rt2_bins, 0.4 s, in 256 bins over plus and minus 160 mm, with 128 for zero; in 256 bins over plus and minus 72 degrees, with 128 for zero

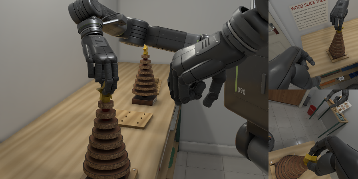R 478 -78 217, 0 0 -100, -17 98 0, 12, tips 15 34 124, 23 61 125, 6 61 125, -10 40 66, -21 39 59. L 389 224 272, -18 -36 -91, -89 45 0, 20, tips 15 -22 124, 15 -71 126, 7 -43 74, -10 -40 66, -22 -39 60. Base. Camera 637 672 432, -29 -92 -27, -95 30 1

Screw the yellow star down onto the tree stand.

0 128 127 128 128 128 113 255 131 147 120 127 118 124 127 119 124 128 128 125 128 129 125 128 128 128 128 128 128 202 128 128 128 128 128 128 128 128 128 128 128 128 128 128 128 128 128 128
